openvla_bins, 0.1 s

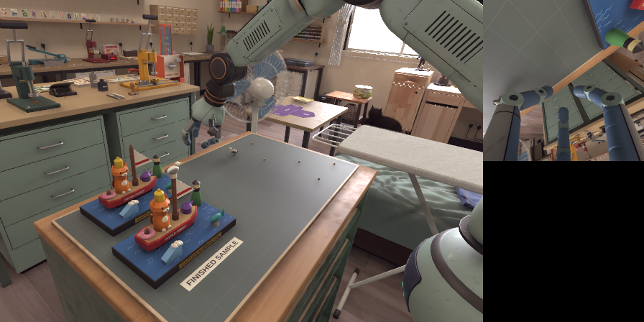R -136 -64 846, -41 66 63, -86 -51 -3, 38, tips 0 -27 146, 23 14 147, -23 13 147. Base. Camera 433, 6 -90 -44

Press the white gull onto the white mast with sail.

136 127 137 143 106 105 68 128 128 128 128 128 128 128 128 128 128 128 128
